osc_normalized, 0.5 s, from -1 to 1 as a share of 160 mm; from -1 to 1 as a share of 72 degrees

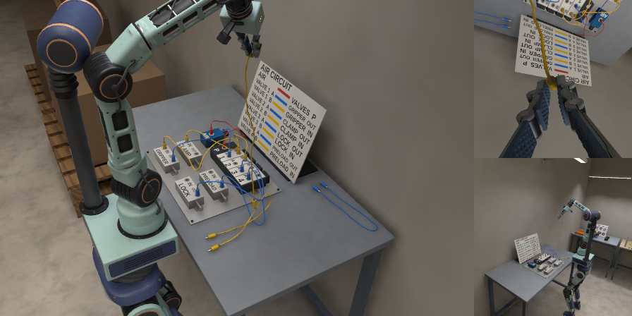R 425 48 620, 43 37 -82, -64 77 0, 13. Base. Camera -199 -984 1161, 39 69 -61, 88 -48 1

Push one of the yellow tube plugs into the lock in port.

[-0.001, 0.004, 0.003, 0.000, 0.000, 0.000, 1.00, 0.000, 0.000, 0.000]
